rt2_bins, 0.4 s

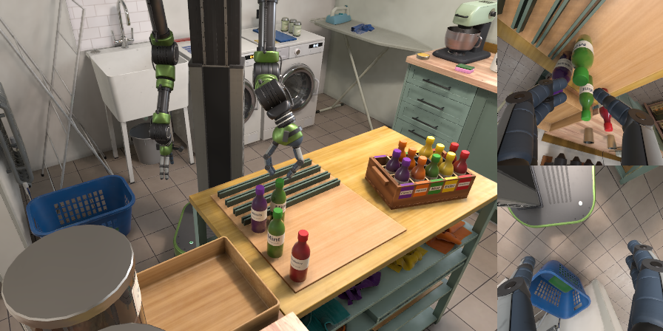R 99 -225 696, 9 0 -100, 100 -1 9, 126, tips 0 -75 146, 12 74 147, -12 74 147. L 621 288 1069, 32 -12 -94, 24 97 -4, 37, tips 0 27 145, 12 -26 147, -12 -26 147. Base. Camera 1575 235 1731, -83 -4 -56, -6 100 1

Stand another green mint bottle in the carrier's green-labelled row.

0 128 128 128 128 128 128 0 128 128 128 128 128 128 128 128 128 129 129 112 128 128 128 198 128 124 128 128 131 128 128 132 128 128 128 128
